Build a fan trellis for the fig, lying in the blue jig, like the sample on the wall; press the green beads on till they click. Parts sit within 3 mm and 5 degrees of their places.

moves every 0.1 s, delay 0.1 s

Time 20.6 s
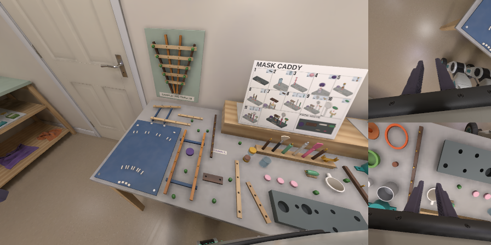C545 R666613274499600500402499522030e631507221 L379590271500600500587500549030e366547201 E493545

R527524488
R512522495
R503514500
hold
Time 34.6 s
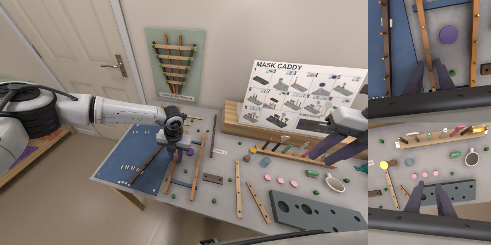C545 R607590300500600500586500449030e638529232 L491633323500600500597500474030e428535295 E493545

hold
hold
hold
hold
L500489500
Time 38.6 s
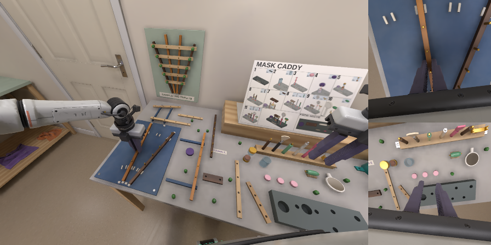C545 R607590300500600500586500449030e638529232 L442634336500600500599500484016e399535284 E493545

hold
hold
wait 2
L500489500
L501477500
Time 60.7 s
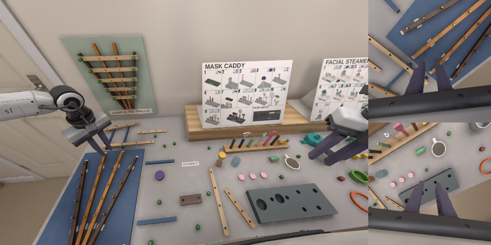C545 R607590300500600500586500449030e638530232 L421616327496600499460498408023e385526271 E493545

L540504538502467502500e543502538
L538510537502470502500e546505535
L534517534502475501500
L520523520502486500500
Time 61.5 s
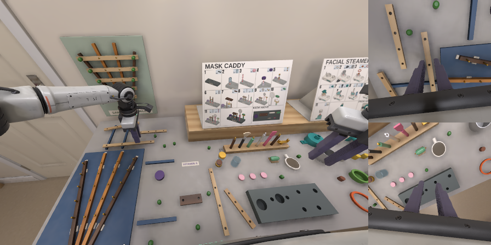C545 R607590300500600500586500449030e638530232 L441626347494600498515499401023e408533288 E493545

hold
hold
hold
L499508501
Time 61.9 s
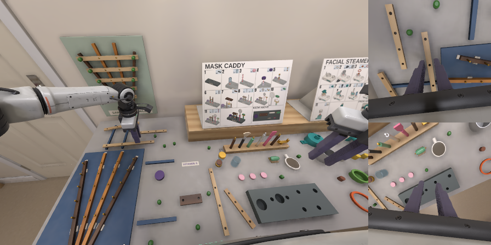C545 R607590300500600500586500449030e638530232 L441626347494600499515500401023e407533288 E493545

L498516501
L498520501500500501500
L499518501
L499511500
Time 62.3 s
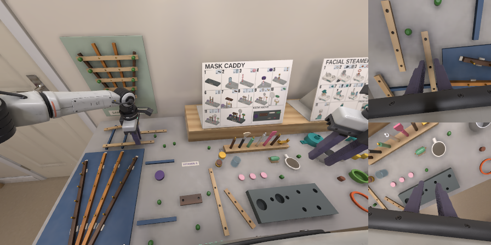C545 R607590300500600500586500449030e638530232 L440633348494600498515499401023e409538289 E493545

hold
hold
L501500500501499500477
hold
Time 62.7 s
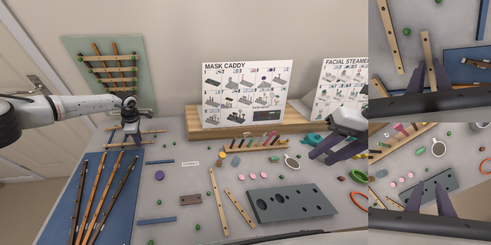C545 R607590300500600500586500449030e638530232 L440635348493600499515500401023e409538289 E493545

L500500500500500500500
hold
hold
hold
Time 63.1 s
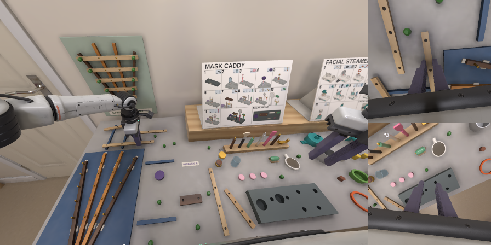C545 R607590300500600500586500449030e638530232 L440635348493600499515500401015e409538289 E493545

L501488500
L501476498
L496467490500501499500
L490465478500502498500
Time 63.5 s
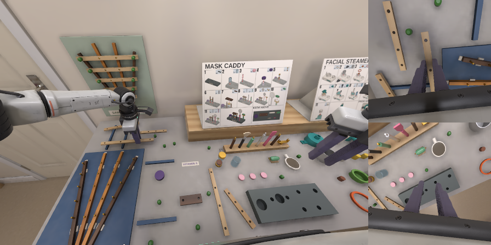C545 R607590300500600500586500449030e638530232 L439624345494600500514501401015e405533287 E493545

L483475465500502497500
L478490454499502497500
L476500451499503497500
L478504455499503497500
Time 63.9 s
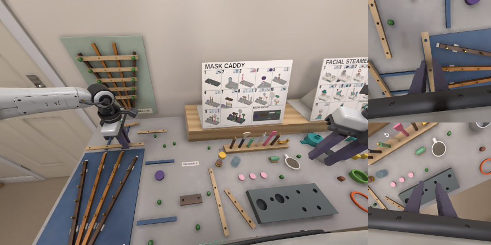C545 R607590300500600500586500449030e638530232 L430619326499600501510501401015e387526273 E493545

L485511469e480502479
L493516486e494504494
L498511496e500502500
L499504499
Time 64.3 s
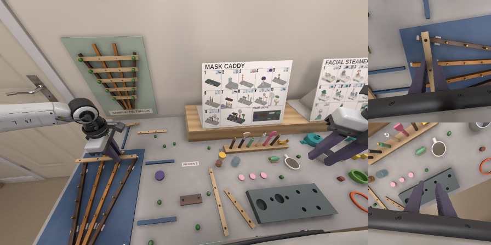C545 R607590300500600500586500449030e638530232 L427624320500600500510500400015e382527268 E493545

hold
hold
L500504501
L500507501
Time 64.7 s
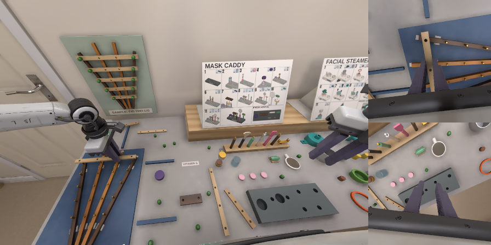C545 R607590300500600500586500449030e638530232 L427624320500600500510500400015e382527268 E493545

L500507500
L500506500
L500507500
L500507500
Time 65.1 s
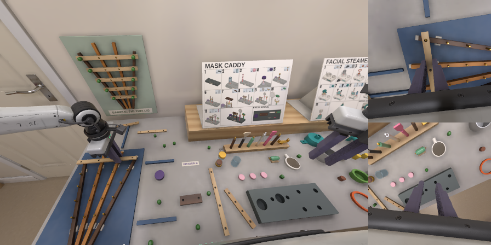C545 R607590300500600500586500449030e638530232 L427627320500600500510500400015e382529269 E493545

L500507500
L500506500
L500505500
L500504500
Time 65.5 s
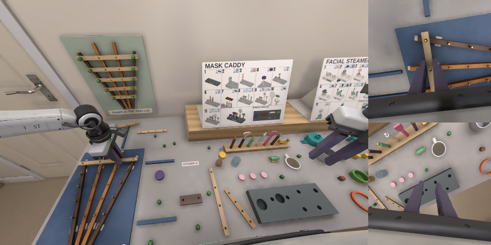C545 R607590300500600500586500449030e638530232 L427630320500600500510500400015e383530269 E493545

hold
hold
L500500500499500500515
hold
hold
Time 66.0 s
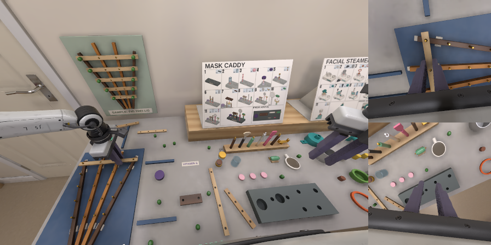C545 R607590300500600500586500449030e638530232 L427630320500600499510499400015e383530269 E493545

hold
hold
hold
L500494500
L500485500
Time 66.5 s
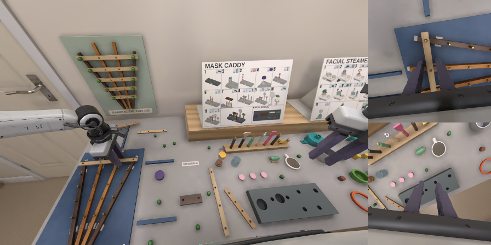C545 R607590300500600500586500449030e638530232 L427630320500600499510499400030e383530269 E493545

L500476501
L500472500
L500475500
L500482500
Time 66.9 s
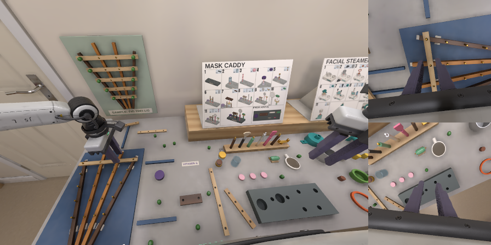C545 R607590300500600500586500449030e638530232 L427620320500600500510500400030e381526267 E493545

L500491500
L500497500
hold
hold
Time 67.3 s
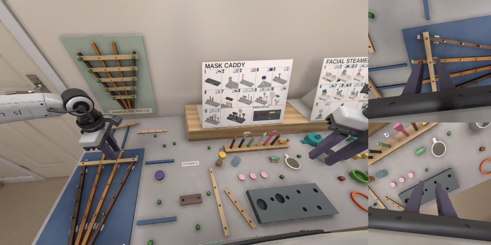C545 R607590300500600500586500449030e638530232 L427616320500600499510499400030e381525266 E493545

B498500495
B495500481
B491500464
R501500499 L501499500 B489500455
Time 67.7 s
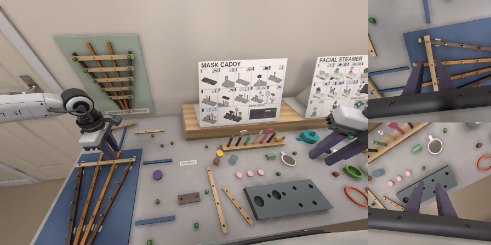C545 R607590300500600500586500449030e638530232 L427616320500600499510499400030e381525266 E493545

R501500499 B489500459
B493501474
hold
hold
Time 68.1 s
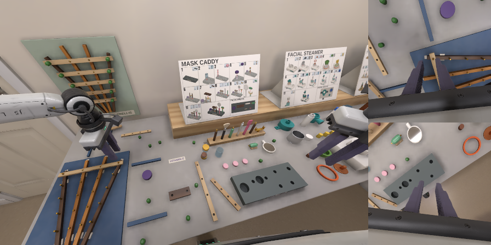C545 R607590300500600500586500449030e638530232 L427616320499600499510499400030e381525267 E493545

R499500501 L499501500
hold
hold
hold
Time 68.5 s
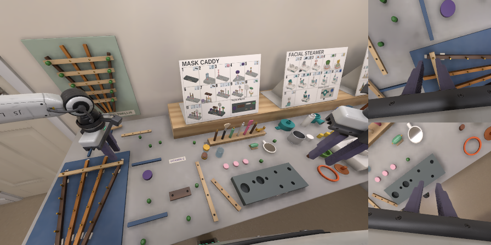C545 R607590300500600500586500449030e638530232 L427616320500600499510499400030e381525266 E493545

L500500509
L500500519500499500500
L501501531500497500500
L501502540500496500500
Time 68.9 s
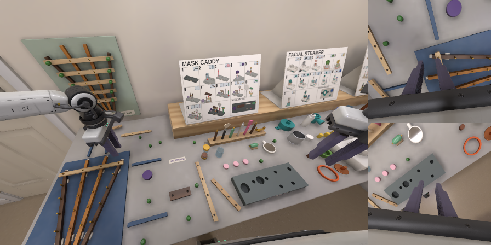C545 R607590300500600500586500449030e638530232 L427617330500600499513499401030e385526271 E493545

L500502545500496500500
L500501547501496500500
L500502547502495500500
L500504546502495500500
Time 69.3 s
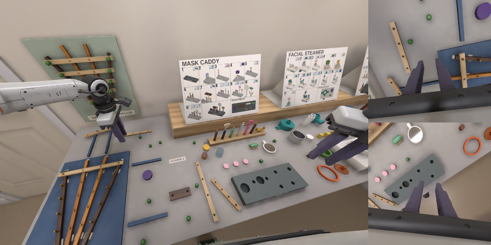C545 R607590300500600500586500449030e638530232 L427617348500600499519499402030e397530282 E493545

L500509543501496501500
L500512539501497501500
L500516526501498500500
L500518511
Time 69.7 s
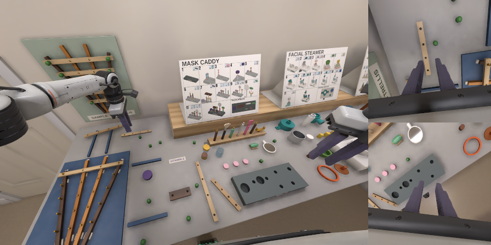C545 R607590300500600500586500449030e638530232 L427623363501600498524498403030e415539291 E493545

L499514503
hold
L500501501501500501500
hold
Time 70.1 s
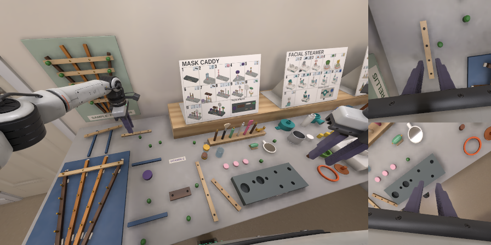C545 R607590300500600500586500449030e638530232 L427626364500600499523499403030e416541292 E493545

L500500500
L500507500
L499517501
L500522501
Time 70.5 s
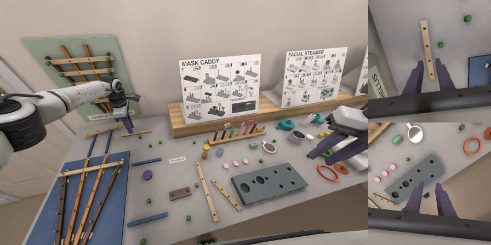C545 R607590300500600500586500449030e638530232 L427629364500600500523500403030e418544292 E493545

L500522500
L500515500501501500500
L500506500
hold
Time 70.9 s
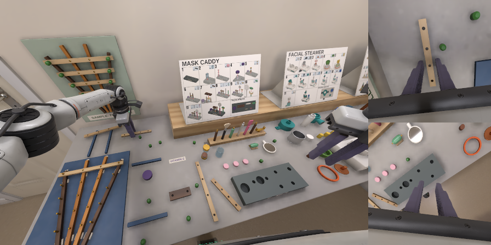C545 R607590300500600500586500449030e638530232 L427636364500600500523500403030e419547292 E493545

L500500500500500500470
hold
hold
hold
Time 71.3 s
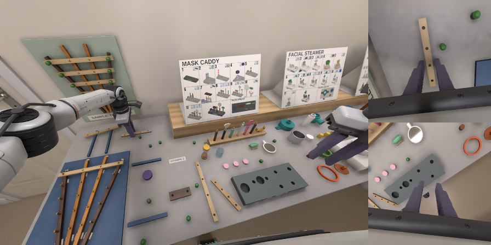C545 R607590300500600500586500449030e638530232 L427636364500600500523500403016e419547292 E493545

hold
hold
L500489500
L500476499
L497462490
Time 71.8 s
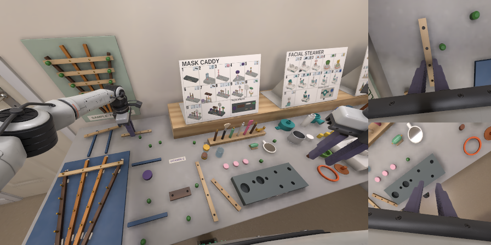C545 R607590300500600500586500449030e638530232 L427632364500600500523500403016e417544292 E493545

L494456479
L490465466e454464477
L488480454
L486490445
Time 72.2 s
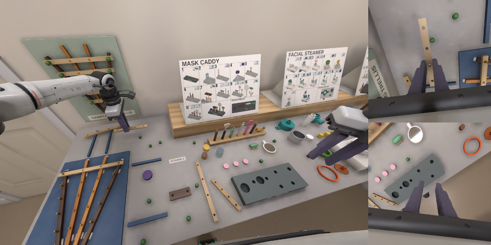C545 R607590300500600500586500449030e638530232 L423616350499600502523502403016e397529282 E493545

L484495438
L483499434498500500500
L482500432
L482501432
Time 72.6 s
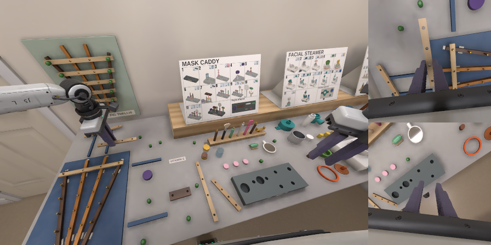C545 R607590300500600500586500449030e638530232 L416615323499600501522501403016e378525262 E493545

L482501433
L482501433
L483501432498500501500
L484504434
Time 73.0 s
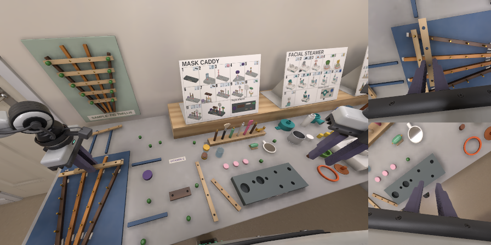C545 R607590300500600500586500449030e638530232 L410615297499600501522501403016e365530235 E493545

L484510438
L486515451
L492520473
L497519490
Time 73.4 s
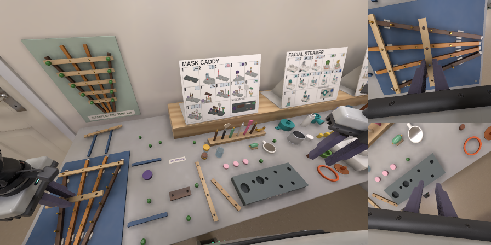C545 R607590300500600500586500449030e638530232 L404620274499600501523501403016e364538213 E493545

L499511498
hold
hold
hold
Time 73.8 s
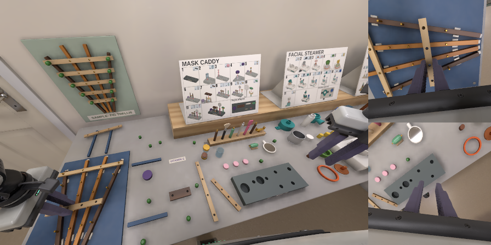C545 R607590300500600500586500449030e638530232 L404624273498600500522500403016e364538213 E493545

L500503500
L501506500
L501507500
L500506500
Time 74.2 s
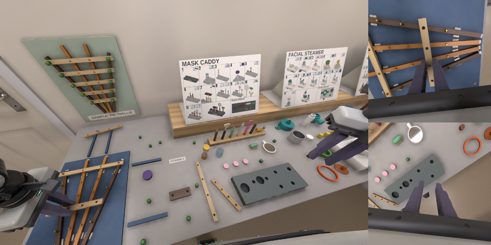C545 R607590300500600500586500449030e638530232 L404625273498600499522500403016e364538214 E493545

L500506500
L500507500
L500507500
L500506500
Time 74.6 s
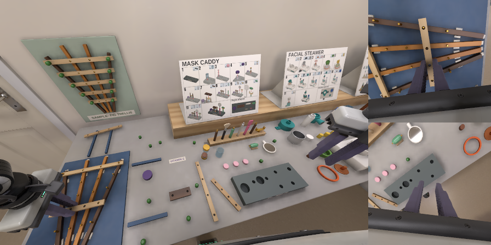C545 R607590300500600500586500449030e638530232 L404628273498600500522500403016e363538215 E493545

L500505500
L500504500
hold
L500501500
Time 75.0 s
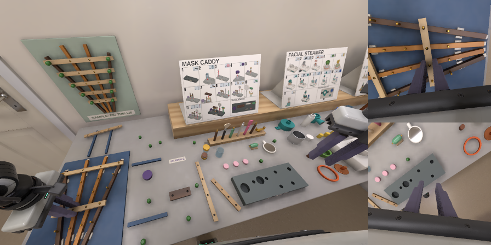C545 R607590300500600500586500449030e638530232 L404630273498600500522500403016e363538216 E493545

hold
hold
L500500500500499500515
hold
hold
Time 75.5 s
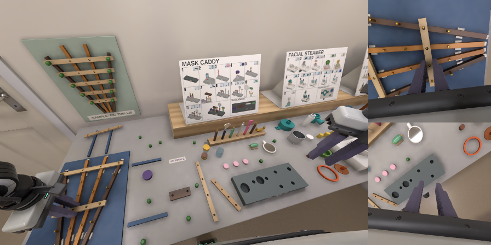C545 R607590300500600500586500449030e638530232 L404630273499600500523500403016e363538216 E493545

hold
hold
hold
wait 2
L500489500
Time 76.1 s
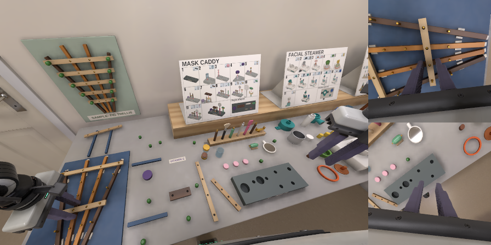C545 R607590300500600500586500449030e638530232 L404630273499600500523500403031e363538216 E493545

L503477501500501500500
L515469508500504500500
L529467517499508500500
L543476526499515500500
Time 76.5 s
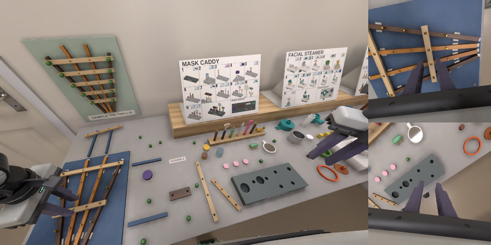C545 R607590300500600500586500449030e638530232 L413617278498600500514500401031e364535221 E493545

L553488530499522500500
L558496531500525499500
L560500529500526499500
L562501525500526499500
